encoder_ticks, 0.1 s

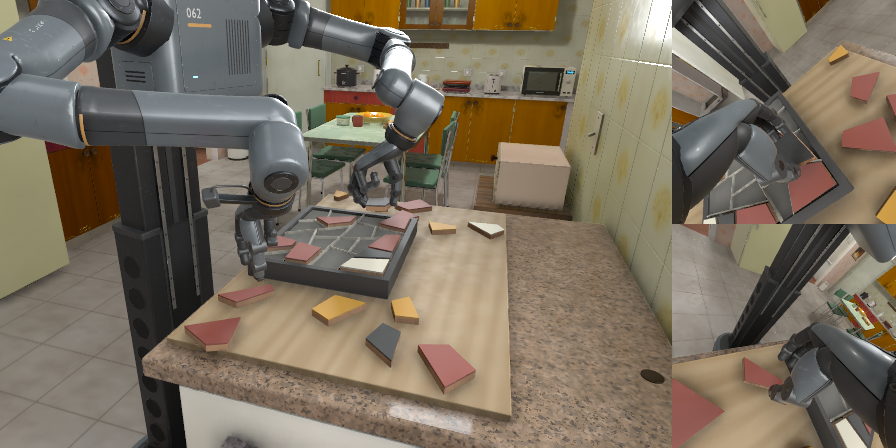R joints 27 66 -42 114 104 -90 -98, 384 -225 76, -1 1 -100, -80 61 2, 40, tips 17 19 124, 26 75 125, 6 75 124, -13 40 67. L joints 60 54 -72 109 103 -90 -105, 429 128 95, 11 3 -99, 98 16 12, 47, tips 17 -14 124, 26 -79 125, 6 -75 125, -14 -43 56. Torso joints 882. Base. Camera 846 -752 414, -47 80 -36, 86 51 2
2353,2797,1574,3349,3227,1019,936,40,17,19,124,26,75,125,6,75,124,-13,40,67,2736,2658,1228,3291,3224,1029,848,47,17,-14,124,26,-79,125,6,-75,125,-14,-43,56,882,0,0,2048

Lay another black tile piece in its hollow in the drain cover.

2357,2780,1542,3333,3198,987,865,40,17,18,124,26,74,124,6,74,125,-13,40,67,2735,2648,1207,3315,3192,1007,793,32,18,-27,122,25,-71,124,6,-69,122,-13,-43,56,882,0,0,2048
